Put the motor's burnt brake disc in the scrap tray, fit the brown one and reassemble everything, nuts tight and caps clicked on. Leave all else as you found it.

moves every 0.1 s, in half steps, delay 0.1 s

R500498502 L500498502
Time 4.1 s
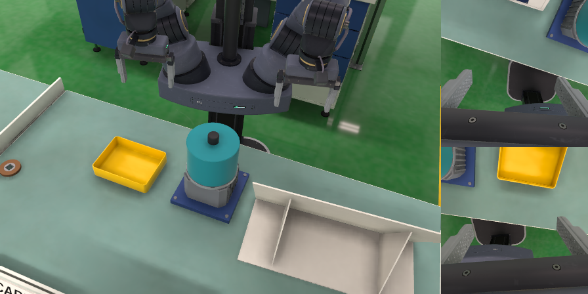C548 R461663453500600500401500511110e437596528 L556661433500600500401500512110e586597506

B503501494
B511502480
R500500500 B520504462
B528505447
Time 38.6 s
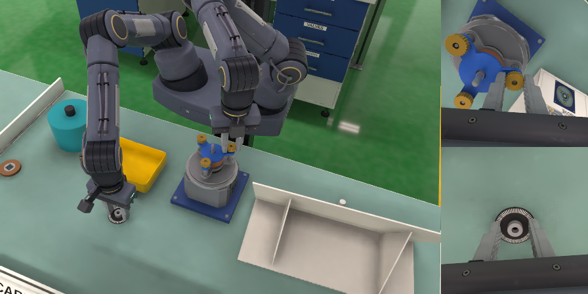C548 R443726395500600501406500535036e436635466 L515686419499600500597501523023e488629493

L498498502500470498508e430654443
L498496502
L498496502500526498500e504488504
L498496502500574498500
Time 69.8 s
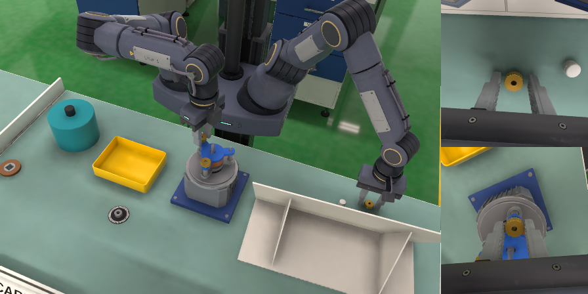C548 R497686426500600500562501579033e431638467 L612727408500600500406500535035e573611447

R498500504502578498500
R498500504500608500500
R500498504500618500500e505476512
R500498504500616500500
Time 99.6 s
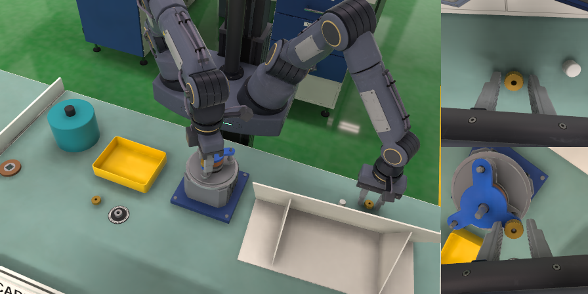C548 R500686407500600500510500400031e470613479 L612727408500600500406500535035e573611447

R498498502500608500500e530498506
R498498502500608500500
R498500504500608500500
R498500504500610500500
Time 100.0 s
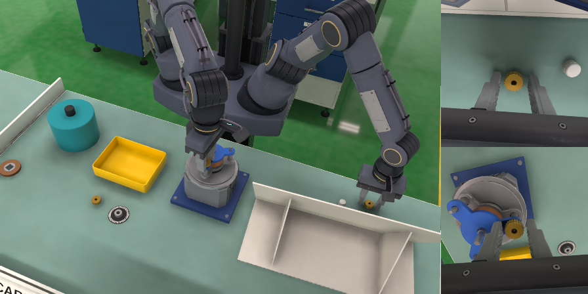C548 R500686407500600500437500422031e476612481 L612727408500600500406500535035e573611447

R500498504500608500500
R500498502500608500500
R498498502500608500500
R498500502500608500500
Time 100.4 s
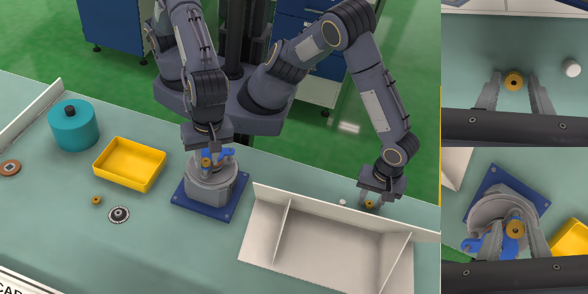C548 R500686407500600500400500491031e481612482 L612727408500600500406500535035e573611447

R498498502500608500500e534506504
R498498502500610500500
R500498504500608500500
R498500504500608500500
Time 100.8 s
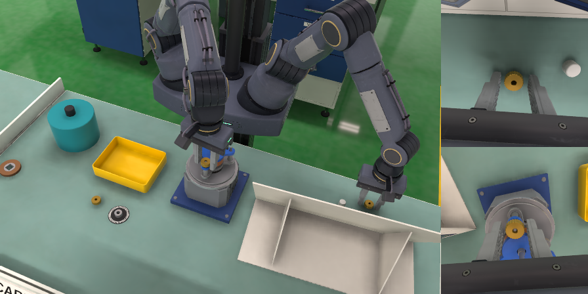C548 R500686407500600500423500564031e488613483 L612727408500600500406500535035e573611447

R498498502500608500500
R498500502500608500500
R500498502500608500500
R498498504500608500500
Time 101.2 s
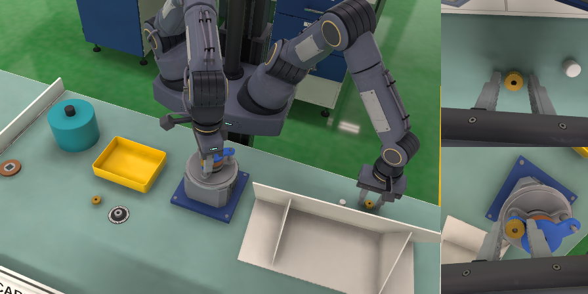C548 R500686407500600500490500600031e493615484 L612727408500600500406500535035e573611447

R498498502500608500500e532514504
R498500502500610500500
R500500502500608500500
R498498504500600500500
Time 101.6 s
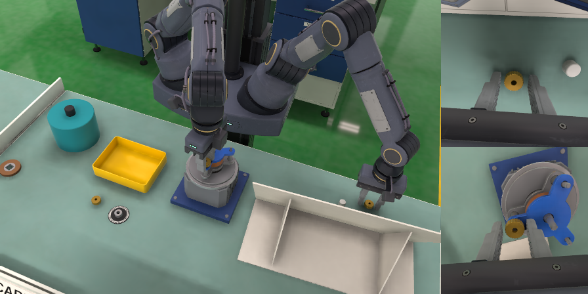C548 R500686407500600501564499577031e499617485 L612727408500600500406500535035e573611447

R498498504500564502500
hold
R498498502498504500500
R498498502498500500469
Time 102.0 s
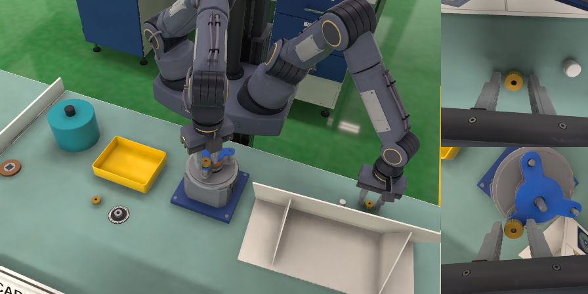C548 R500686407500600501588500547031e501618485 L612727408500600500406500535035e573611447

hold
hold
hold
hold
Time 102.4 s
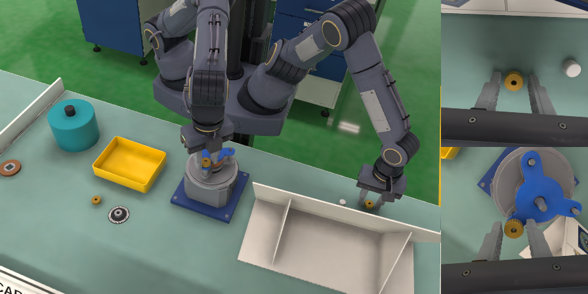C548 R500686407499600500588500547024e501618485 L612727408500600500406500535035e573611447

hold
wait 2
R500498502500454498500
R500498502500410498500
R500498502500388498500
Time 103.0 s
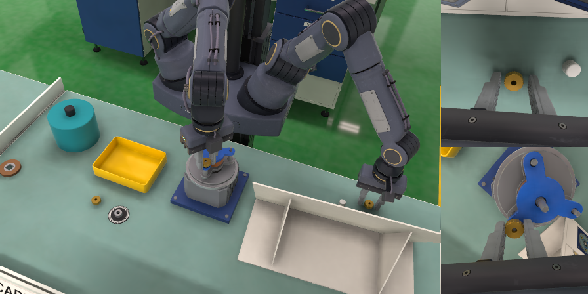C548 R500686407500600500583500556024e500618485 L612727408500600500406500535035e573611447

R500498502500388500500
R500498502502388500500e476494494
R500498502502388500500
R500498502502388498500
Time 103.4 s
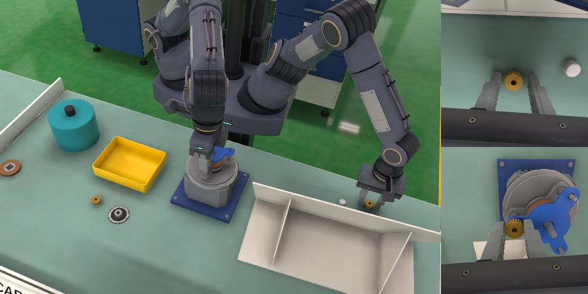C548 R500686407499600500507500600024e493614484 L612727408500600500406500535035e573611447

R500498502500388498500
R500498502500388498500
R500498502500386498500
R500498502500390500500e477498491
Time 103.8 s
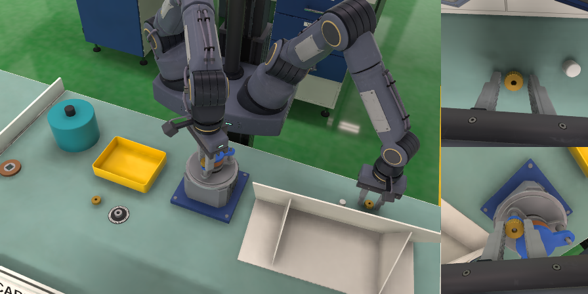C548 R500686407500600500440500580024e488613484 L612727408500600500406500535035e573611447

R500500502500390500500
R500500502500388500500
R500500502500390500500
R500500502500390500500
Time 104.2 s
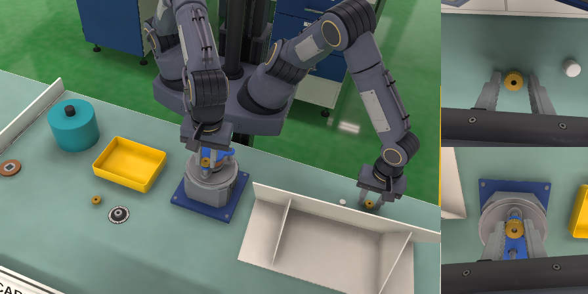C548 R500686407500600500400500503024e481612482 L612727408500600500406500535035e573611447

R500500502500388500500
R500500502500388500500
R500500502500388500500e481506489
R500500502502388500500
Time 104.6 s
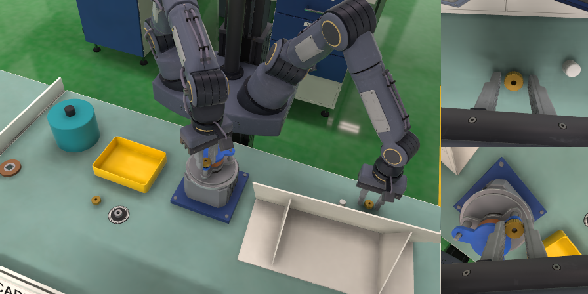C548 R500686407500600500429500429024e475612481 L612727408500600500406500535035e573611447

R500500502500390500500
R500500502500390498500
R500500502500390498500
R500500502500390500500
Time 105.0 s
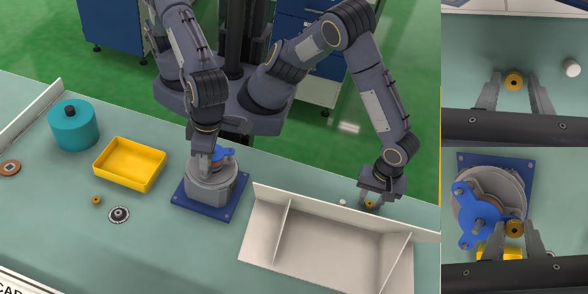C548 R499686407500600500501500400024e470613479 L612727408500600500406500535035e573611447

R500500502500388500500
R500500502500388500500
R500500502502388498500
R500500502502388500500
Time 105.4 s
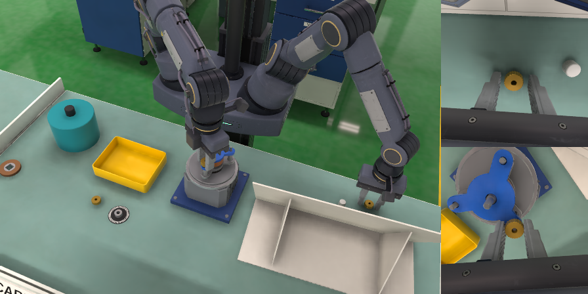C548 R500686407500600500574500432024e465615476 L612727408500600500406500535035e573611447

R500500502500388500500e485508489
R500500502500388500500
R500500502500394500500
R500500502500424500500
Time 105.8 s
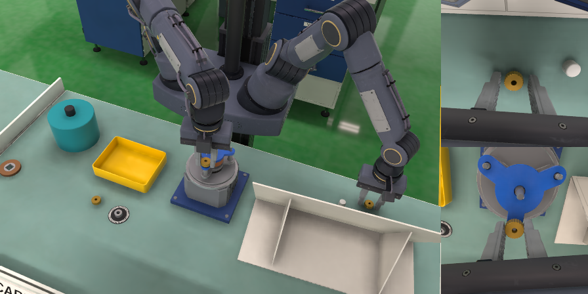C548 R500686407500600500600500506024e461616475 L612727408500600500406500535035e573611447

R500500502500452500500
R500500504500470500500
R500502504500474500500e475520484
R500502504500474500500e454540471
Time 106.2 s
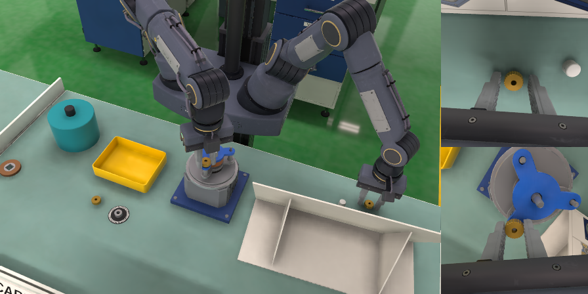C548 R500686407500600500592500539024e458618473 L612727408500600500406500535035e573611447

R500502504502474500500e445558460
R502502504502474500500e445574454
R502502504500474498510e447592449
R500500504500482498507e461582460
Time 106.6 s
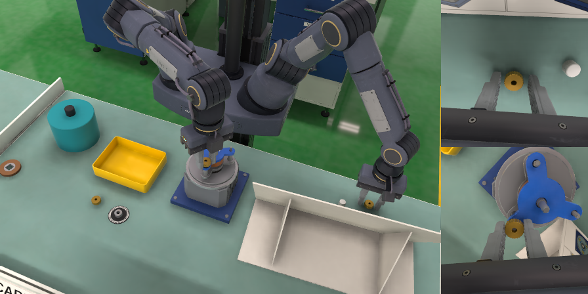C548 R500686407499600500583501556024e447632464 L612727408500600500406500535035e573611447

R500498502500492498500
R498500502500528498500
R498500502500574498500e500496502
R498498504500606500500
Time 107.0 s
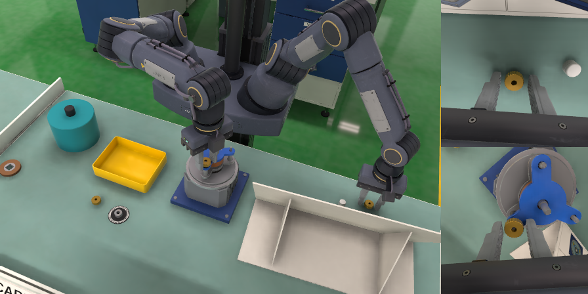C548 R500686407500600500583500556031e445637462 L612727408500600500406500535035e573611447

R498498504500614500500
R498498502500618500500e506486506
R498498502500614500500
R500498502500616500500
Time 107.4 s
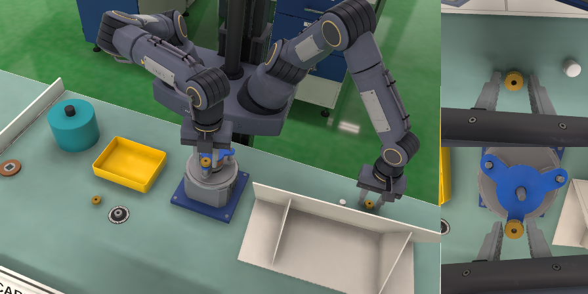C548 R500686407500600500595500470031e446633464 L612727408500600500406500535035e573611447

R498498504500616500500e509486507
R498498504500618500500
R498498502500616500500
R500498502500614500500e510486505
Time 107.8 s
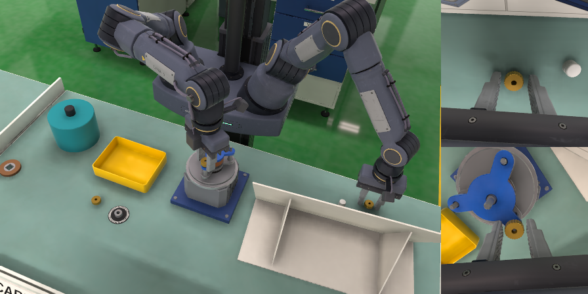C548 R500686407500600500541500409031e448629466 L612727408500600500406500535035e573611447

R500500502500614500500
R498498502500616500500
R498498504500618500500
R498498504500616500500e510488505
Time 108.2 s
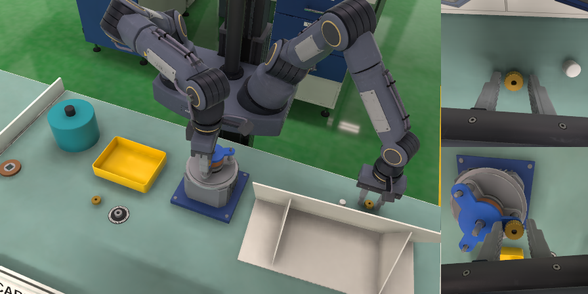C548 R500686407500600500459500409031e450626468 L612727408500600500406500535035e573611447

R500498502500614500500
R498498502500616500500
R498498502500618500500
R500498504500616500500
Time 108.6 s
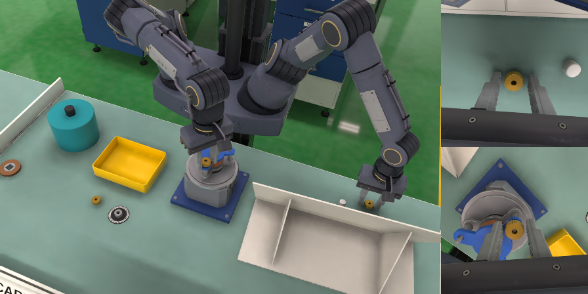C548 R500686407500600500405500468031e453623470 L612727408500600500406500535035e573611447

R498498502500616500500e515490507
R498498504500614500500
R498500502500616500500
R500498502500614500500
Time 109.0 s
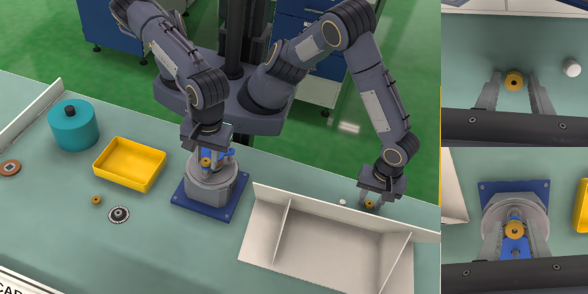C548 R500686407500600500413500549031e456620472 L612727408500600500406500535035e573611447

R500498502500616500500
R498498504498614500500e515490507
R498498504498616500500
R498498502500616500500
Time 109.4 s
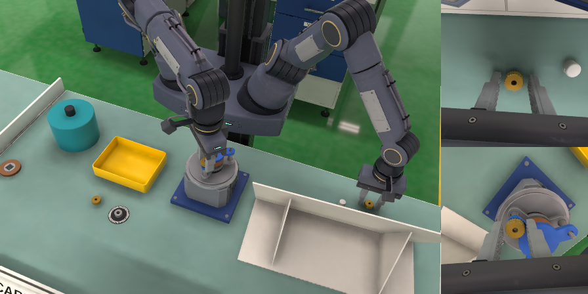C548 R500686407500600500479500598031e460617474 L612727408500600500406500535035e573611447

R500498502500614500500
R500498502500616500500
R498498504500614500500
R498498502500596500500
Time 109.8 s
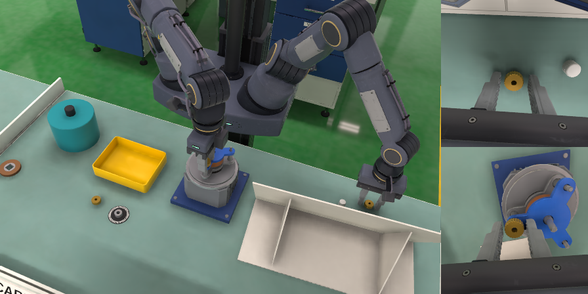C548 R500686407500600501558500582031e465615476 L612727408500600500406500535035e573611447

R498500502500570500500e533490512
R498500504500548500500e564486522
R498500504500540500500e590488530
R500498504498540502500e604500529
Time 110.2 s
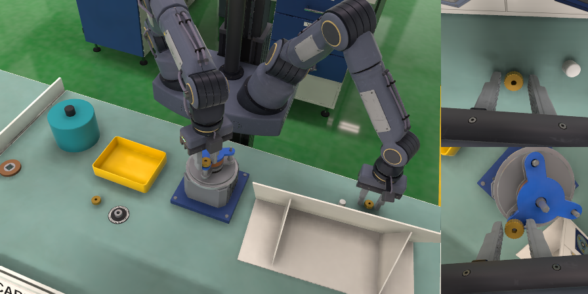C548 R500686407500600501589499545031e477612481 L612727408500600500406500535035e573611447

R498498502498538502500e602512523
R498496500498524500500e565514512
R496496500
R496498502500502500500
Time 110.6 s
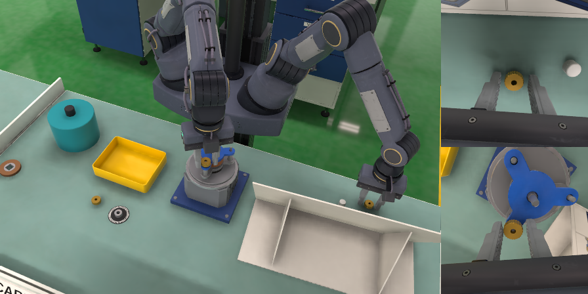C548 R500686407500600500597500524031e491614484 L612727408500600500406500535035e573611447

R496498502500500500469
hold
hold
hold
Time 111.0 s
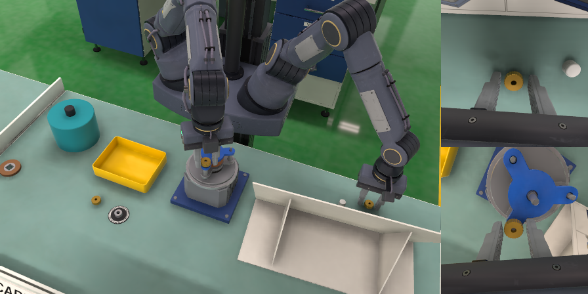C548 R500686407500600500597500524024e491614484 L612727408500600500406500535035e573611447

hold
hold
R500498504500454500500
R500498504500408500500
R500498504500384500500
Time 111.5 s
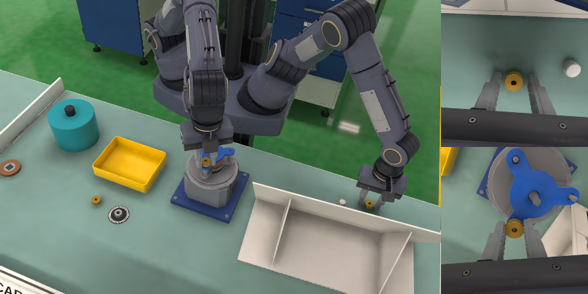C548 R500686407500600500590500545023e488613484 L612727408500600500406500535035e573611447

R500498502500386500500
R500498502500384500500
R498500502500382500500
R498500502500384498500
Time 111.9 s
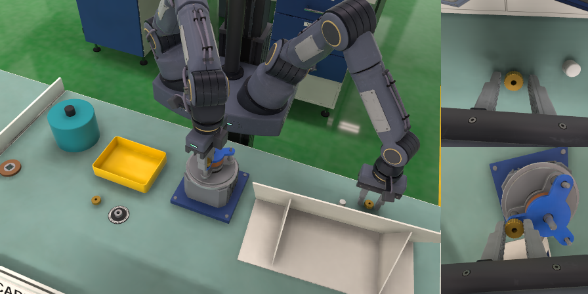C548 R500686407500600500527500596023e482612482 L612727408500600500406500535035e573611447

R498500502500384498500
R498500502500384500500
R500500502500384500500
R500500502500382500500
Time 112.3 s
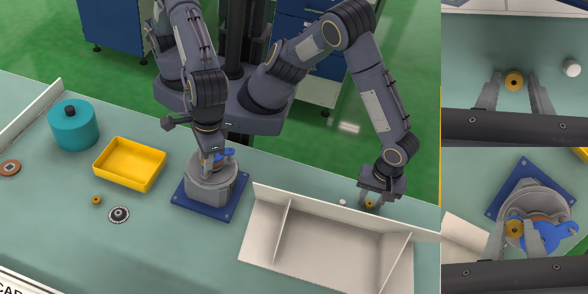C548 R500686407500600500447500585023e476612481 L612727408500600500406500535035e573611447

R500500502500384500500
R500500502500384500500
R500500502500386500500
R500500502500384500500
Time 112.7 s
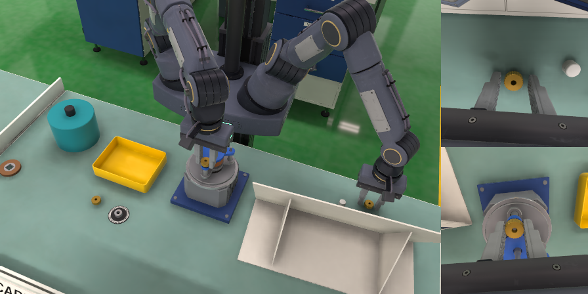C548 R500686407500600500401500517023e471613479 L612727408500600500406500535035e573611447

R500500502500386500500
R500500502500384500500
R500500502500384500500
R500500502500382500500
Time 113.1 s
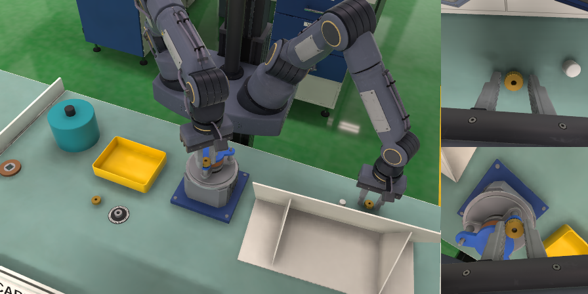C548 R500686407500600500421500439023e465614477 L612727408500600500406500535035e573611447

R500500502500384500500
R500500502500384500500
R500500502500384500500
R500500502500384500500
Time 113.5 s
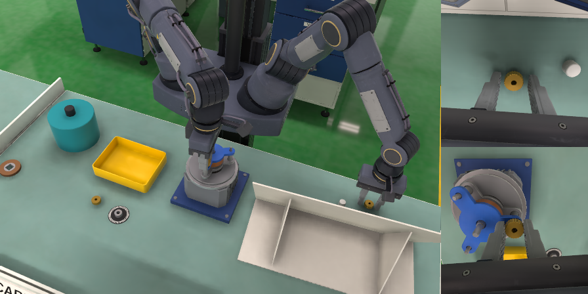C548 R499686407500600500493500400023e461616475 L612727408500600500406500535035e573611447

R500500502500384500500
R500500502500386500500
R500500502500384500500
R500500502500382500500
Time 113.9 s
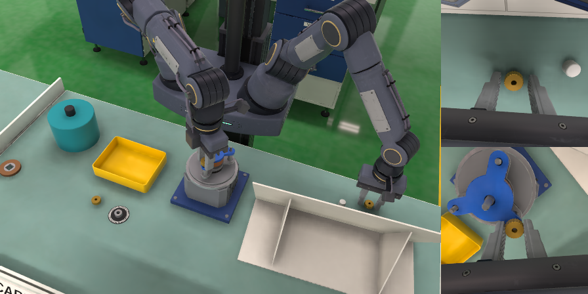C548 R500686407500600500570500428023e457619472 L612727408500600500406500535035e573611447

R500500502500386500500
R500500504500384500500
R500500504500390500500
R500500504500420500500
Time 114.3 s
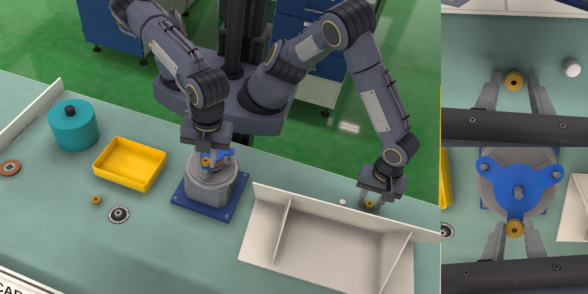C548 R500686407500600500600500504023e453622470 L612727408500600500406500535035e573611447

R500500504500454500500
R500500504500470500500
R500500502500474500500
R500500502500474500500
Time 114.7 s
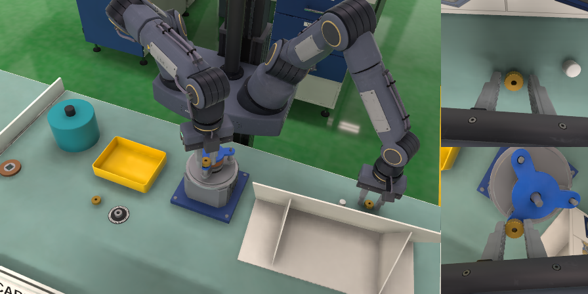C548 R500686407500600500593500538023e452623470 L612727408500600500406500535035e573611447

R500502504502474500500e493514490
R500502504502474500500e474540476
R502504506502472500500e459574459
R500502504500478500510e459588455
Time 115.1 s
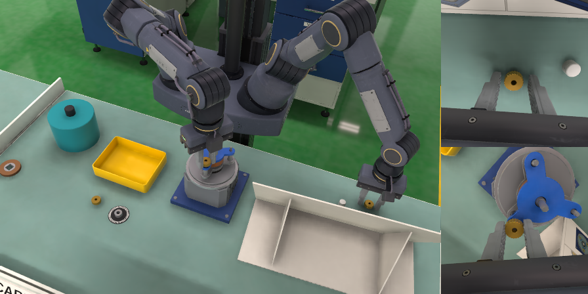C548 R500686407500600500584500555023e448630465 L612727408500600500406500535035e573611447

R500500502500488498508e476562470
R500498502500510498500
R500498502500556498500
R498498502500596500500e502492506
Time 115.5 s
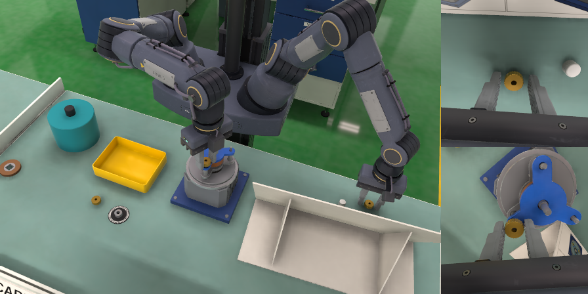C548 R500686407500600500583500555033e445637462 L612727408500600500406500535035e573611447

R496498504500612500500
R498498504500616500500
R500498504500618500500e506488506
R500498502500618500500
